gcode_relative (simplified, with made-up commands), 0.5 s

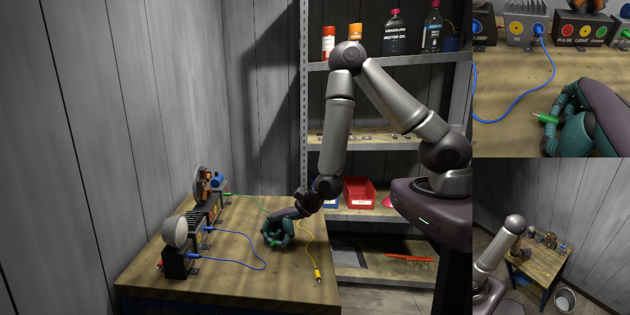R 515 -24 6, 31 32 -89, 72 -69 0, 0, tips 18 35 105, 19 56 106, 6 44 72, -10 40 64, -21 39 57. Base. Camera 625 691 498, -3 -96 -29, -100 5 -7

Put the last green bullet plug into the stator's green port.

G91 G1 X36.5 Y-79.6 Z34.8 A0.0 B0.0 C-21.1 S0.0
M100 (thumb) -0.2 -7.7 6.0
M100 (index) -0.6 6.3 6.5
M100 (middle) 0.1 0.1 -5.5
M100 (ring) 0.1 -0.1 -4.5
M100 (little) -0.4 0.8 -3.2
